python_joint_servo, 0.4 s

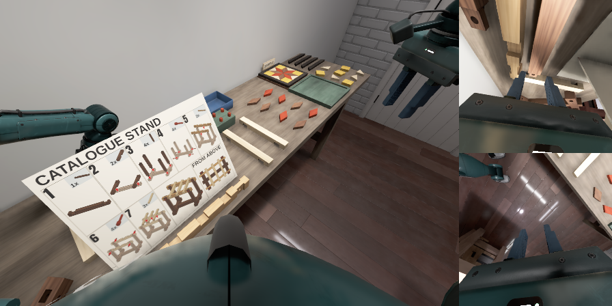R joints 116 64 -99 98 -76 102 -66, 441 -349 1127, 0 1 -100, 98 18 0, 35. L joints 89 49 -118 82 87 -93 -11, 423 409 869, -38 37 -85, -70 -71 0, 40. Torso joints 424. Base. Head 0 48. Camera 108 0 1350, 67 0 -74, 0 -100 0
right.servo_j([2.030, 1.117, -1.733, 1.708, -1.332, 1.789, -1.151])
right.gripper.move(0.035)
left.servo_j([1.561, 0.860, -2.065, 1.427, 1.519, -1.620, -0.199])
left.gripper.move(0.040)
torso.move(0.424)
base.move(0.000, 0.000, 0.000)
head.move(-0.001, 0.837)

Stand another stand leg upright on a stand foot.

left.servo_j([1.521, 0.843, -2.063, 1.394, 1.513, -1.591, -0.196])
head.move(-0.003, 0.835)
